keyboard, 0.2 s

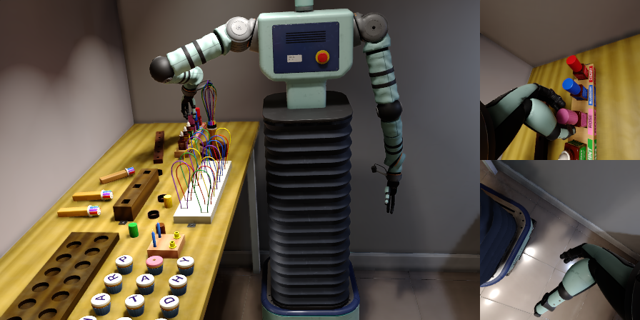R 552 1034 1955, -29 70 -65, 32 72 62, 81, tips 13 -10 103, 18 89 104, 3 90 105. L -253 663 2184, 13 98 -15, 62 -20 -76, 36, tips 12 -15 105, 20 -64 105, 5 -64 106. Base. Camera 1588, -2 37 93, 100 6 0

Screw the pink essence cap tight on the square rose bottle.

L> d1
